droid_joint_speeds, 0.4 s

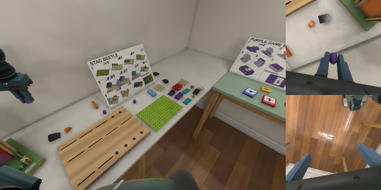R joints 38 111 -32 133 -73 84 -150, 271 -388 281, 1 1 -100, 0 100 1, 110. L joints 89 90 -92 77 91 -87 9, 360 626 199, 1 0 -100, -38 93 0, 19. Torso joints 407. Base. Camera 111 23 582, 72 20 -66, 27 -96 0

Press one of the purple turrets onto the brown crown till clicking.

[0.00, 0.00, 0.03, -0.01, 0.02, 0.03, 0.00, 0.00, 0.30, 0.78, 0.21, 0.73, -0.07, -0.50, -0.05, 1.00, -0.008, 0.000, 0.000, 0.000]
